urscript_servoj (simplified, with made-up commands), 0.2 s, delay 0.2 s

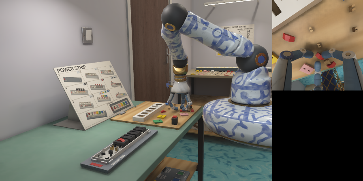R joints -39 59 -71 132 76 56 63, 378 -111 18, 0 0 -100, -83 -56 0, 25, tips 0 -21 133, 18 10 133, -18 10 133. Torso joints 498. Base. Camera 10 1021 348, 47 -86 -19, -88 -47 -4
servoj([-0.6730, 1.0268, -1.2305, 2.2981, 1.3290, 0.9807, 1.0923])
rq_move(210)
set_thumb([0.000, -0.021, 0.133])
set_index([0.018, 0.010, 0.133])
set_middle([-0.018, 0.010, 0.133])
set_torso([0.498])
set_base([0.000, 0.000, 0.0000])

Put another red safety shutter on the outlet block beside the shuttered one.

servoj([-0.6653, 1.0370, -1.2145, 2.2982, 1.3499, 0.9741, 1.0819])
rq_move(212)
set_thumb([0.000, -0.019, 0.133])
set_index([0.017, 0.010, 0.132])
set_middle([-0.017, 0.010, 0.133])
